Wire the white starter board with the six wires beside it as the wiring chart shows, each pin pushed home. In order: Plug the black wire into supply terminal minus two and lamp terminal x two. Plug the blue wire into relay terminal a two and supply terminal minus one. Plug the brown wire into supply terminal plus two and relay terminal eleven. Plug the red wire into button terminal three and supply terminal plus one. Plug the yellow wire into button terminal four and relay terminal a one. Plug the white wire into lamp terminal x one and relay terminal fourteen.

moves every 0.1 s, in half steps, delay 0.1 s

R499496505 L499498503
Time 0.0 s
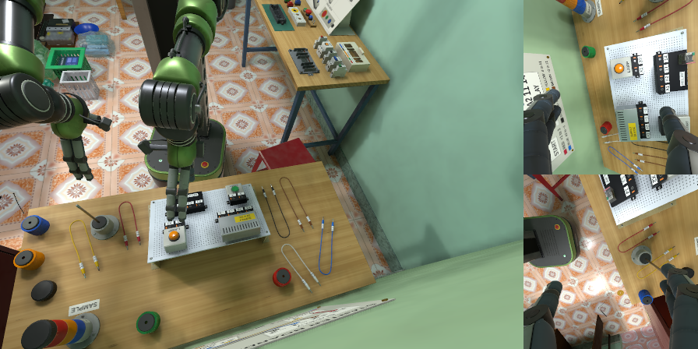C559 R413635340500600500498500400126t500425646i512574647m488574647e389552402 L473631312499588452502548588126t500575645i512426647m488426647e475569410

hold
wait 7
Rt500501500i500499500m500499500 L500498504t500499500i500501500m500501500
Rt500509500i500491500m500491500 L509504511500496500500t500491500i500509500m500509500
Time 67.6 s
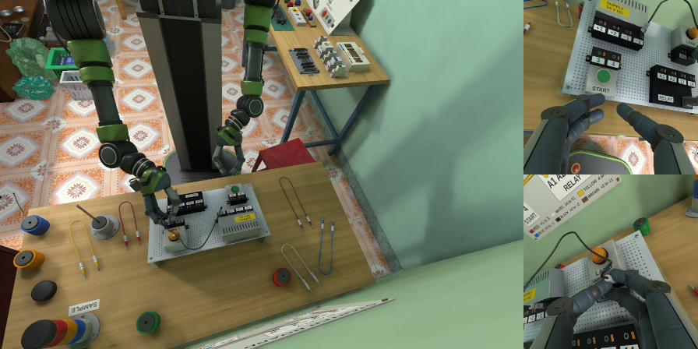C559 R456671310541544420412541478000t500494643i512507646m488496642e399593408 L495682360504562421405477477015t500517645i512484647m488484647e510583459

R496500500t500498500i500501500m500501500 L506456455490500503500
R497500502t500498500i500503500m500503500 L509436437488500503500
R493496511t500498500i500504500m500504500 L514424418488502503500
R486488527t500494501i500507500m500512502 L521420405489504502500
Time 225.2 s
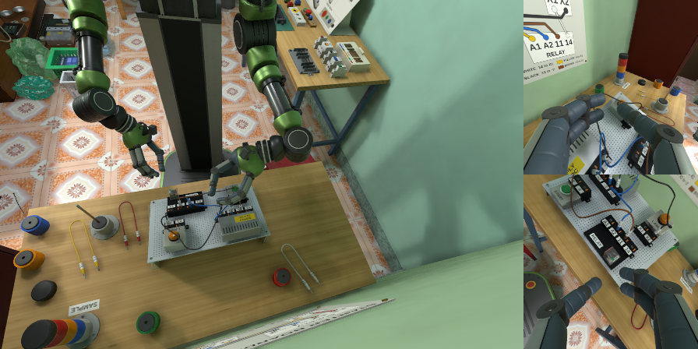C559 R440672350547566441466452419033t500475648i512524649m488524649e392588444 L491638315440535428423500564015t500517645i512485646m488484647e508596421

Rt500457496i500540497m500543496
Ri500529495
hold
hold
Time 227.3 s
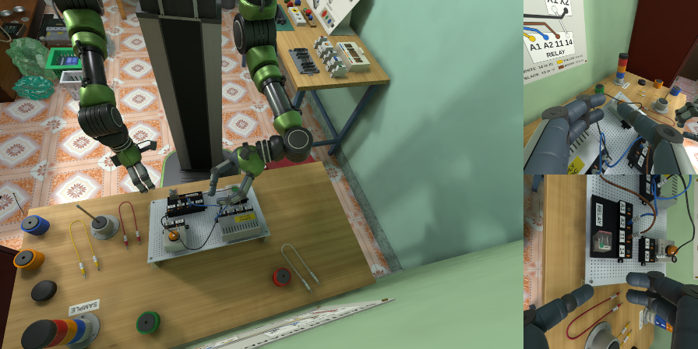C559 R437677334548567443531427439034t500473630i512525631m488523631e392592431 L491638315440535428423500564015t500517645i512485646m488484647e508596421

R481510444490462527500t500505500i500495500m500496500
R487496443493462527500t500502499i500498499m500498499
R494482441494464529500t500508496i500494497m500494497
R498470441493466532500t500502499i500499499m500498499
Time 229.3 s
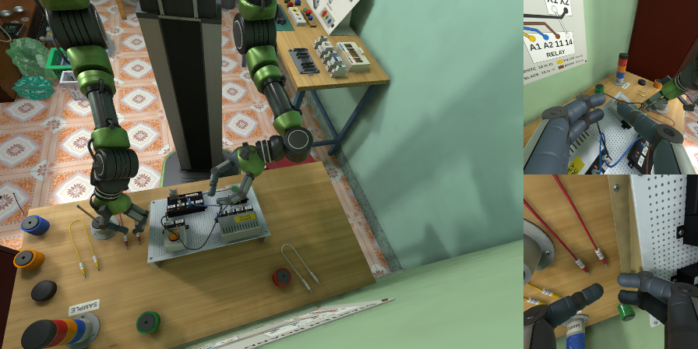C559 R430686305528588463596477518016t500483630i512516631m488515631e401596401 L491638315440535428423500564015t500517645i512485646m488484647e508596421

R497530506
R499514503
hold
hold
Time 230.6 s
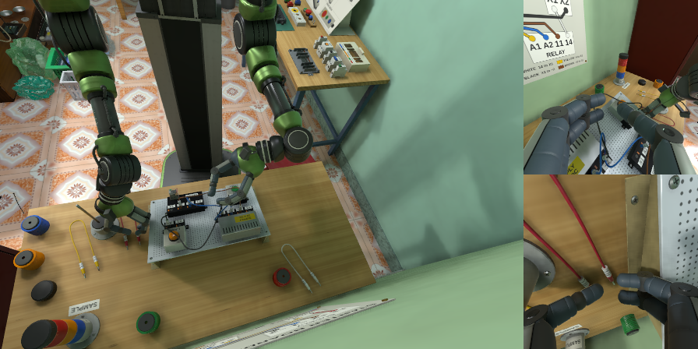C559 R429693306529588463595477519016t500483630i512516630m488515631e402596399 L491638315440535428423500564015t500517645i512485646m488484647e508596421

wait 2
Rt500505500i500496500m500496500
R500500500i500495500m500495500
Rt500506500m500495500
Rt500506500i500495500m500495500
Rt500505500i500495500m500495500
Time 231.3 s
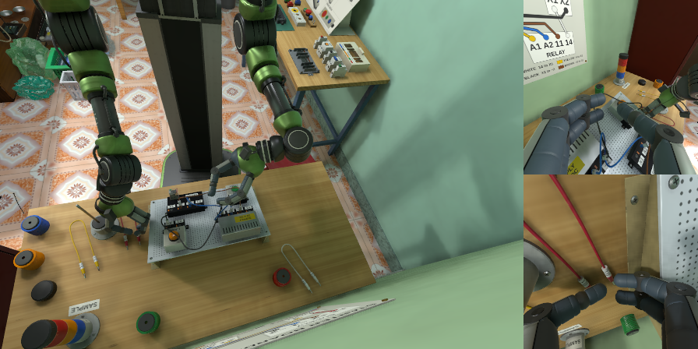C559 R429693306529588463595477519007t500487630i512512630m488512631e402596399 L491638315440535428423500564015t500517645i512485646m488484647e508596421

Rt500506500i500495500m500495500
R499498503i500495500m500495500
R499492503t500502498i500499499m500498499
R499486503t500504497i500497498m500497498
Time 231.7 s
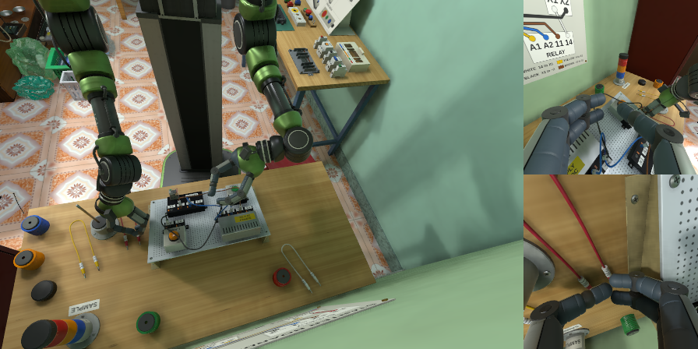C559 R429693306528588463595477519000t500494630i512506631m488506631e402596399 L491638315440535428423500564015t500517645i512485646m488484647e508596421

R499478503t500504498i500498499
R501470502m500497499
R501466502t500501500i500499500m500499500
R500468500
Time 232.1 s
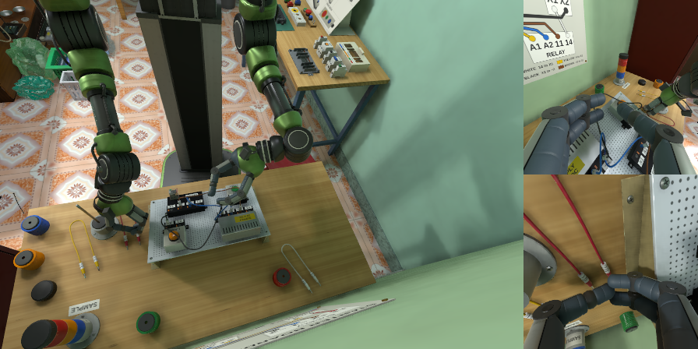C559 R429690306528589463596477519000t500496629i512505630m488505630e402596401 L491638315440535428423500564015t500517645i512485646m488484647e508596421

R498478501i500499500
hold
hold
hold
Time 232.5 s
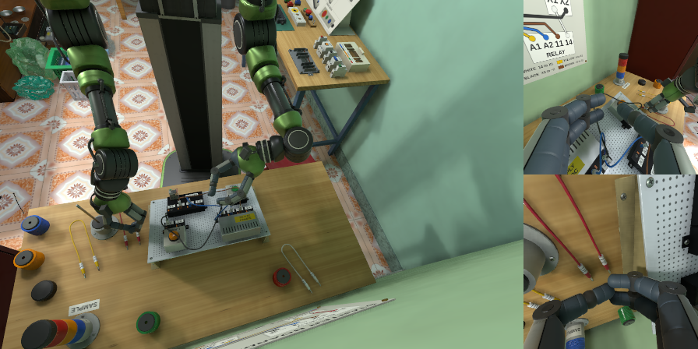C559 R429686306528589463596477519000t500495629i512505630m488505630e401596402 L491638315440535428423500564015t500517645i512485646m488484647e508596421

R501498502
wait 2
R500506500500494500500
R502516499500490500500t500499500i500501500m500501500
R502528499501484502500t500494500i500505500m500506500
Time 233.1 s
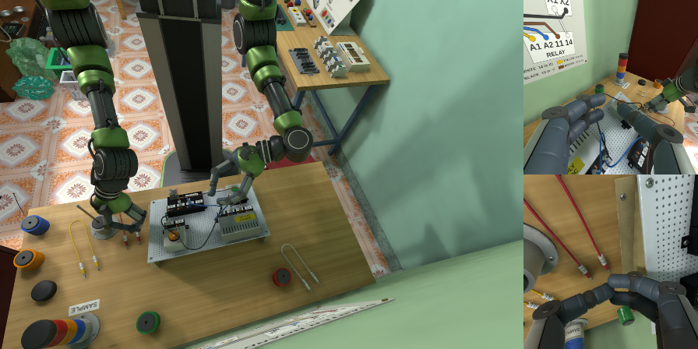C559 R429686306529589464595477520000t500495629i512505630m488505630e401596402 L491638315440535428423500564015t500517645i512485646m488484647e508596421

R502534499501480502500t500489500i500510500m500510500
R502530499501482502500t500489500i500510500m500510500
R500522500500486500500
hold
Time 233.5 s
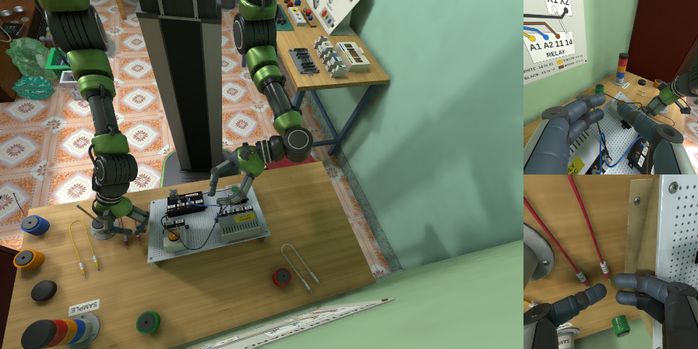C559 R430692305532589467593478530012t500485629i512514630m488514630e402596400 L491638315440535428423500564015t500517645i512485646m488484647e508596421

Ri500501500
hold
hold
R499502503
R499506503501500502500
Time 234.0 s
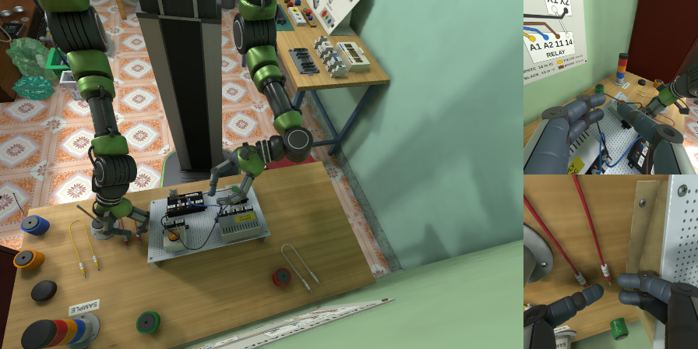C559 R430693305533589468592478532016t500483629i512516630m488516630e402596399 L491638315440535428423500564015t500517645i512485646m488484647e508596421

R499510503
R498512501501502502500
R499514503
R499514503
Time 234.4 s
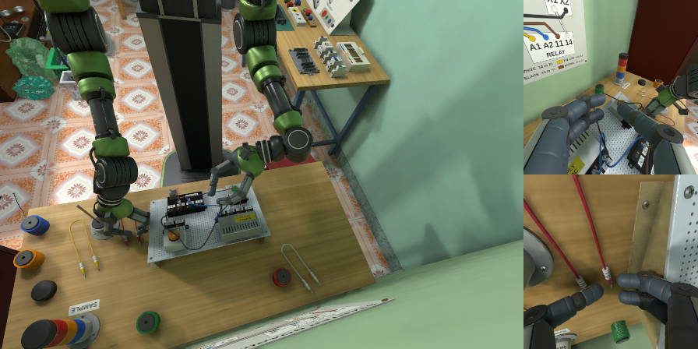C559 R429694305532589468592478531016t500483629i512515630m488516630e402596398 L491638315440535428423500564015t500517645i512485646m488484647e508596421

R501498502500500500500
hold
Ri500502501
hold
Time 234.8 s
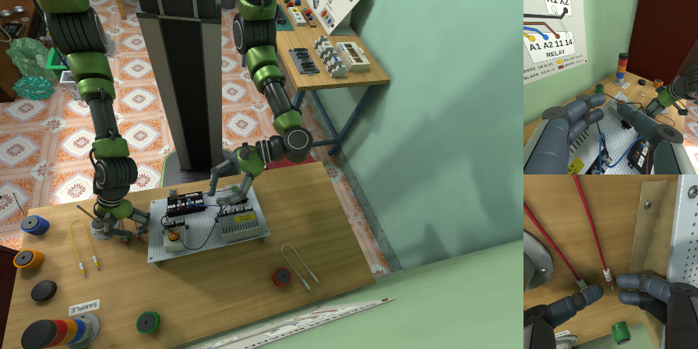C559 R429695305532589469592478531015t500483629i512515630m488516630e403596398 L491638315440535428423500564015t500517645i512485646m488484647e508596421

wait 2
Ri500502501
R501500502t500504500i500497501m500496500
Ri500496500m500495500
Rt500505500i500495500
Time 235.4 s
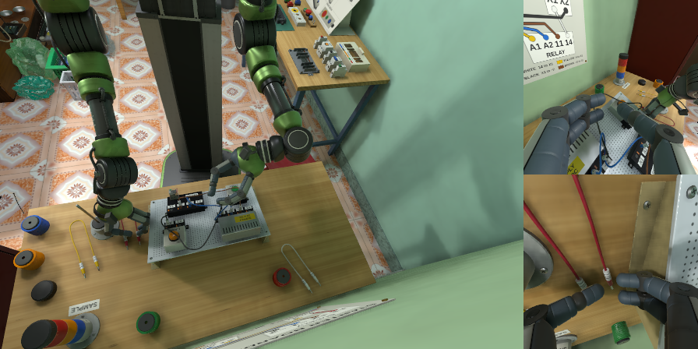C559 R429695305532589469592478531013t500485629i512514631m488515631e403596398 L491638315440535428423500564015t500517645i512485646m488484647e508596421

Rt500505500i500494499m500495500
Rt500505500i500495500m500495500
Rt500505500i500495500m500495500
Rt500505500i500495500m500495500
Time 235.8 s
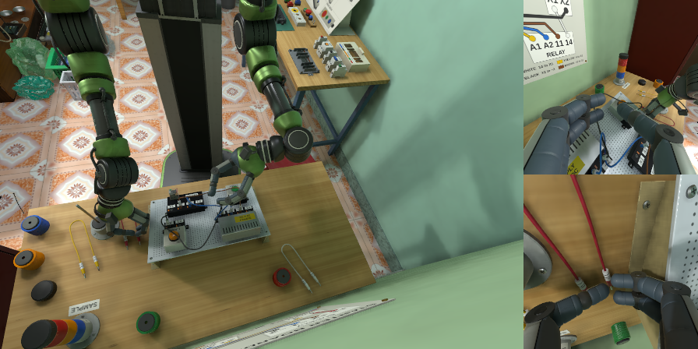C559 R430695305532589468592478531001t500490629i512508631m488509631e403596398 L492638315440535428423500564015t500517645i512485646m488484647e508596421

Rt500501500i500499500m500499500
Rt500503499i500497499m500497499
R499494503t500503498
R499486503
R499476503i500498499m500498499
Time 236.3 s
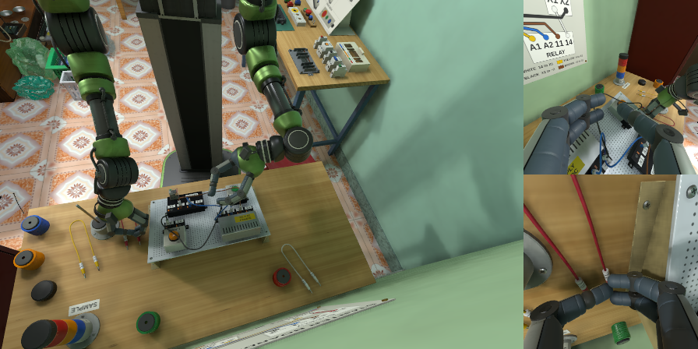C559 R429695305532589468592478531000t500494629i512505630m488505630e403596398 L491638315440535428423500564015t500517645i512485646m488484647e508596421

R498468501t500501500m500499500
R499468503i500499500
R498468501
R500478500
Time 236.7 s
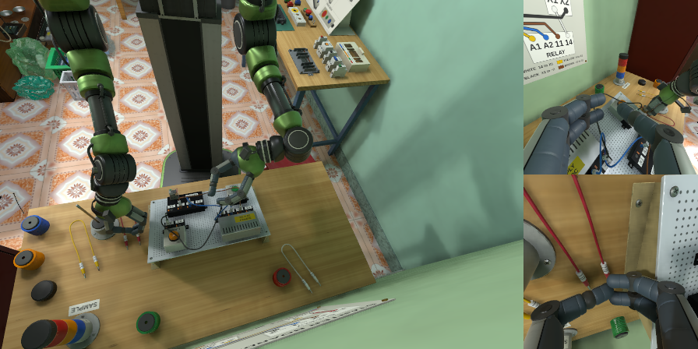C559 R429690306532589468593478531000t500495629i512504630m488505630e402596400 L491638315440535428423500564015t500517645i512485646m488484647e508596421

hold
hold
hold
hold
hold
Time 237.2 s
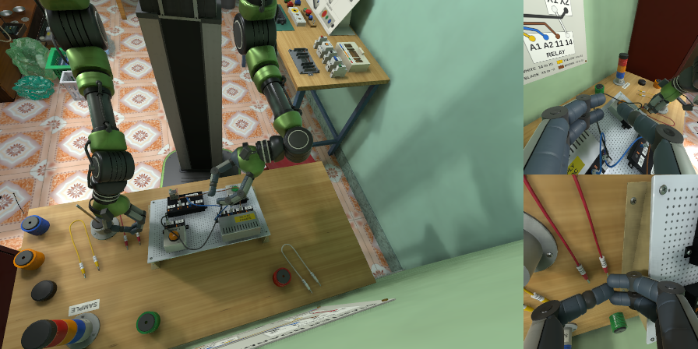C559 R429688305532589468592478531000t500495629i512504631m488505630e401596401 L491638315440535428423500564015t500517645i512485646m488484647e508596421

R501510502
R501522502499502498500t500497500i500503500m500503500
R501528502t500491500i500508500m500508500
R499526503t500489501i500511500m500511500
hold
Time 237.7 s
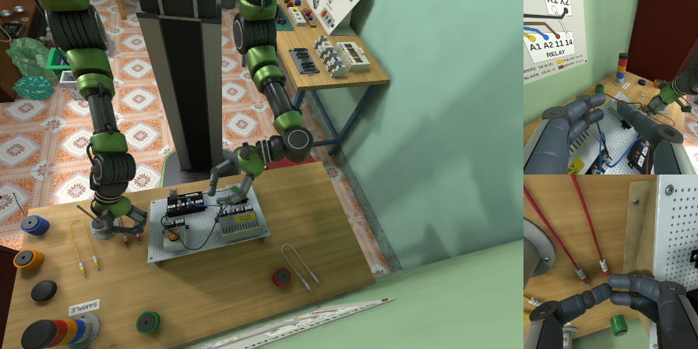C559 R430691305532589468593478530000t500492629i512507631m488507630e402596400 L491638315440535428423500564015t500517645i512485646m488484647e508596421

hold
Rt500498500
R499500503
hold
hold
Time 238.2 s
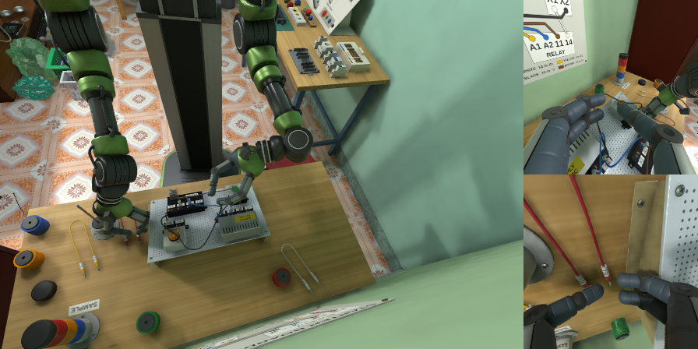C559 R429693306532589468593477530016t500483630i512516631m488516631e402596399 L491638315440535428423500564015t500517645i512485646m488484647e508596421

R498502501
R500506500
R498510501499498503500
R500512500
R499514503
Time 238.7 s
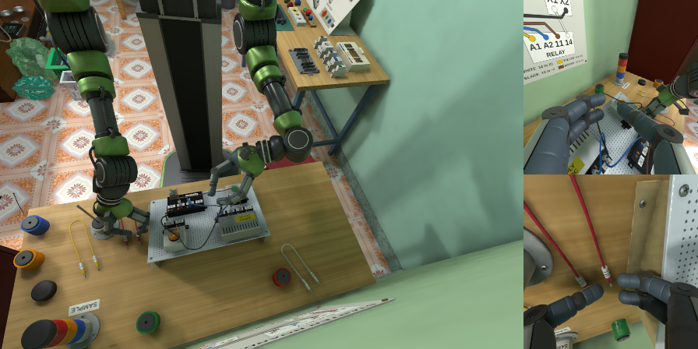C559 R429694305532589468593478530016t500483630i512516631m488516631e402596399 L491638315440535428423500564015t500517645i512485646m488484647e508596421

R501514502500498500500
R501496502500500500500i500501500
R501492502
Ri500502501
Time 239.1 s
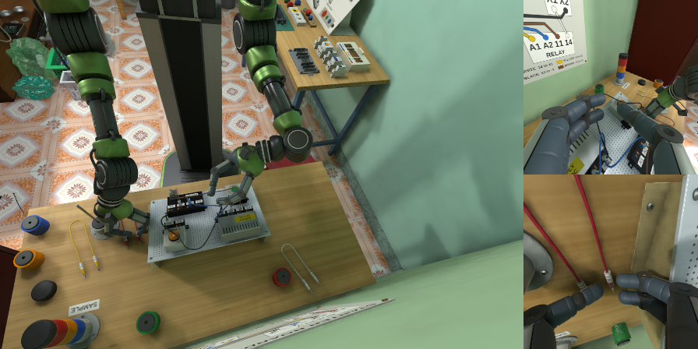C559 R429695305532589469592478532015t500483630i512515630m488516631e403596398 L491638315440535428423500564015t500517645i512485646m488484647e508596421

hold
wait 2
Ri500502500
Rt500504500i500496500m500496500
Rt500505500i500495500m500495500
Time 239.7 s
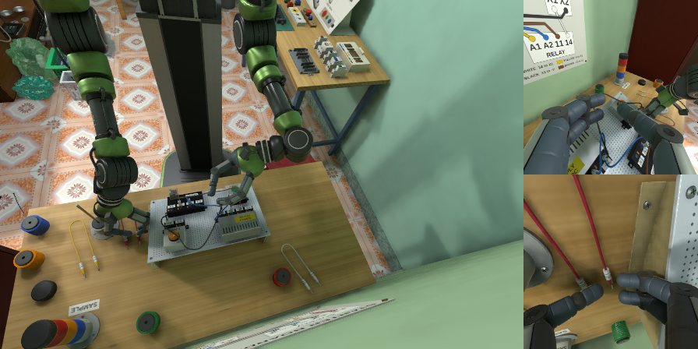C559 R429694305532589468592478531016t500483630i512516631m488516631e402596398 L491638315440535428423500564015t500517645i512485646m488484647e508596421

Rt500505500m500495500
Rt500505500i500495500m500495500
Rt500505500i500495500m500495500
Rt500505500i500495500m500495500
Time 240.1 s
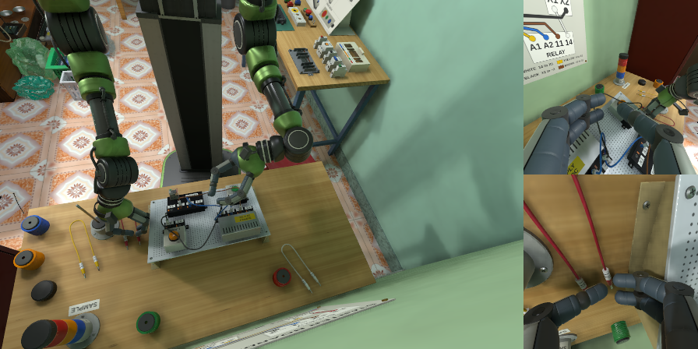C559 R429694305532589468592478531006t500488630i512511631m488511631e402596398 L492638315440535428423500564015t500517645i512485646m488484647e508596421

Rt500505500i500495500m500495500
R500494500t500502499i500499499m500499499
R501486502t500504498i500497499m500497499
R499476503i500497499
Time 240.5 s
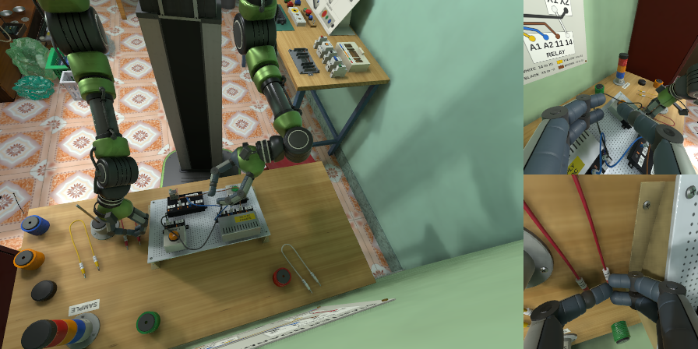C559 R429694305532589468592478531000t500494630i512506631m488506631e402596398 L491638315440535428423500564015t500517645i512485646m488484647e508596421

R499470503i500497499m500497499
R499468503t500501500i500499500m500499500
R498470501
R500478500
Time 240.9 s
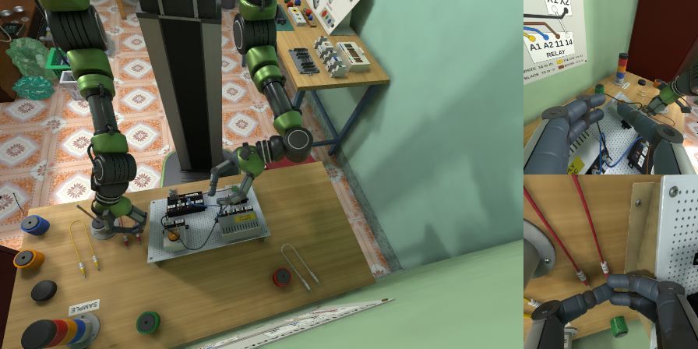C559 R429690306532589468593478531000t500495629i512504630m488505630e402596401 L491638315440535428423500564015t500517645i512485646m488484647e508596421

Ri500499499
hold
R499498503
R499498503
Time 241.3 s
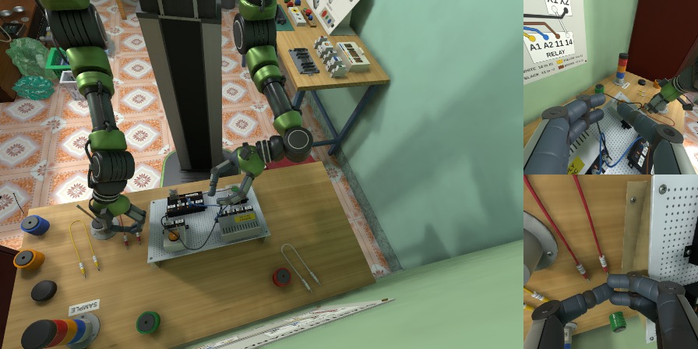C559 R429687305532589468592478531000t500495629i512504630m488505630e401596402 L491638315440535428423500564015t500517645i512485646m488484647e508596421

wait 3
R501506502t500500499i500501500m500500499
R501514502500498500500t500495500i500505500m500505500
R501522502t500490500i500510500m500510500
R499526503t500489501i500510501m500510501
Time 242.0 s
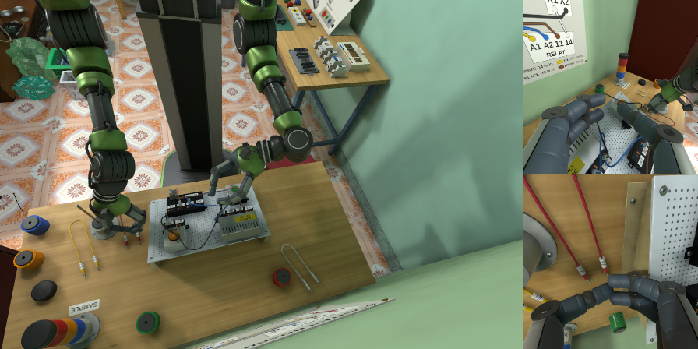C559 R430688305532589468592478531000t500494629i512506630m488506630e401596401 L491638315440535428423500564015t500517645i512485646m488484647e508596421

R498522501i500508500
R498516501499500498500i500504500
R500508500
hold
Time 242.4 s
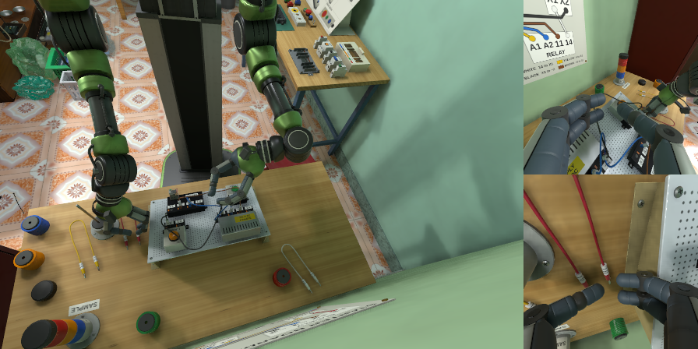C559 R430692305532589468592478532015t500483630i512515630m488515631e402596399 L491638315440535428423500564015t500517645i512485646m488484647e508596421

hold
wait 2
R498504501
R498508501
R498512501
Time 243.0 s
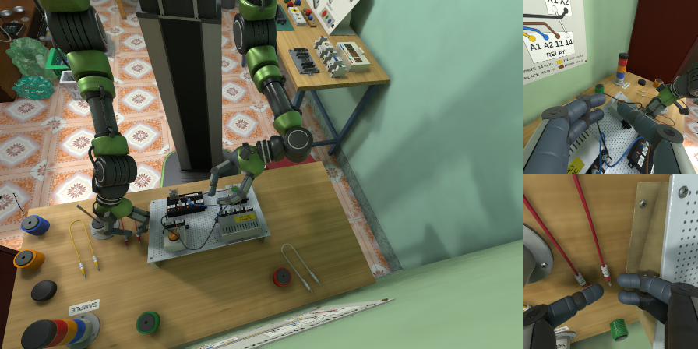C559 R430693305533589468592478532016t500483630i512516630m488515631e402596399 L491638315440535428423500564015t500517645i512485646m488484647e508596421

R499514503
R499514503
R501514502
R501496502
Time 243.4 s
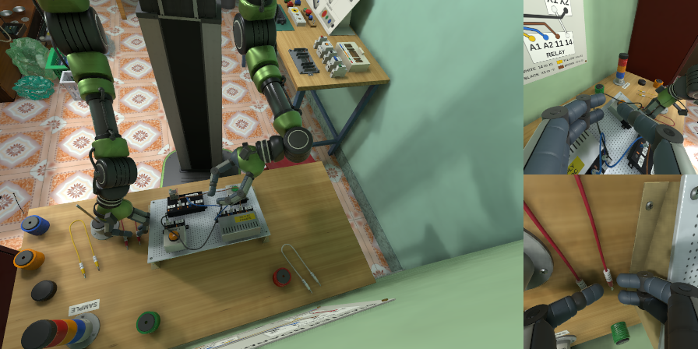C559 R429695305533589468592477532015t500483630i512515630m488515631e402596398 L491638315440535428423500564015t500517645i512485646m488484647e508596421

Ri500501501
hold
Ri500501501
hold
